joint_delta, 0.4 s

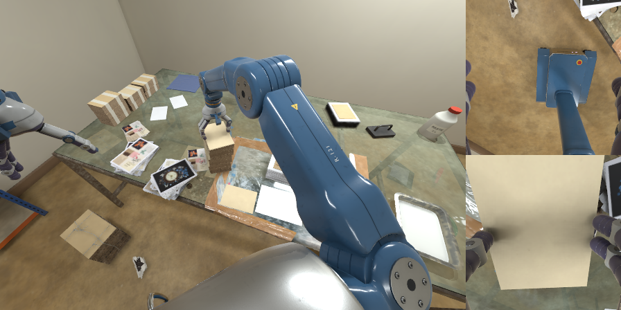R joints 119 -1 57 1 -61 -83, 685 -214 232, 0 0 -100, 10 99 0, 93, tips 0 -57 146, 12 53 147, -12 53 147. L joints 160 0 89 0 -70 90, 547 225 447, 0 0 -100, 0 -100 0, 126, tips 0 75 145, 12 -74 147, -12 -74 147. Torso joints 771. Camera 149 -33 768, 57 -28 -78, -43 -90 1

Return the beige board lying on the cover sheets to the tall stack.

R517500511500493500503t500498500m500501500 L501500501500500500500
